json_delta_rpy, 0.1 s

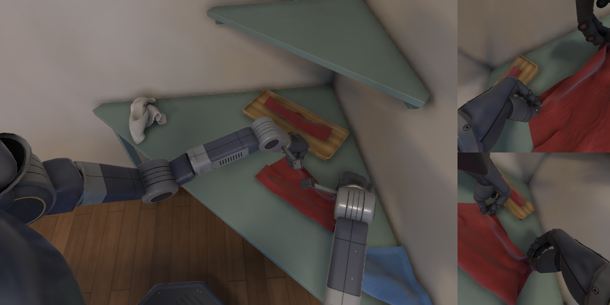R 619 -177 58, 10 0 -100, 97 22 10, 0, tips 17 42 124, 24 55 124, 6 51 126, -10 43 56, -22 42 51. L 658 0 15, 1 0 -100, -96 29 -1, 0, tips 15 -38 125, 23 -49 125, 6 -49 126, -10 -41 57, -21 -40 52. Base. Camera 163 -210 776, 41 42 -81, 67 -74 -5

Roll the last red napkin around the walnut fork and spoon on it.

{"left": {"position": {"x": -1.1, "y": -0.1, "z": 3.9}, "rotation": {"roll": 0.0, "pitch": -0.2, "yaw": 0.0}}}
